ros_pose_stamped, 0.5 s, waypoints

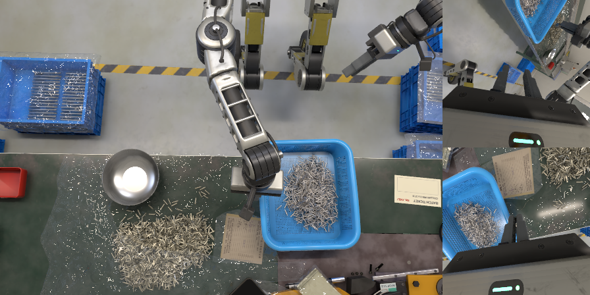R 662 -153 120, 24 1 -97, -7 -100 -3, 5. L 366 78 187, 36 -61 -71, 35 -61 71, 31. Camera 725 -230 1022, -20 0 -98, -1 100 0
right_pose: {position: {x: 0.6615, y: -0.1531, z: 0.1199}, orientation: {x: -0.992, y: 0.036, z: -0.121, w: 0.008}}
right_gripper: {position: 0.0047}
left_pose: {position: {x: 0.3656, y: 0.0782, z: 0.1871}, orientation: {x: 0.892, y: 0.239, z: 0.101, w: 0.370}}
left_gripper: {position: 0.0310}

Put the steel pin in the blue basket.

right_pose: {position: {x: 0.6445, y: -0.0463, z: 0.1267}, orientation: {x: -0.989, y: -0.053, z: -0.137, w: 0.034}}
right_gripper: {position: 0.0060}
left_pose: {position: {x: 0.3657, y: 0.0784, z: 0.1870}, orientation: {x: 0.892, y: 0.239, z: 0.101, w: 0.370}}
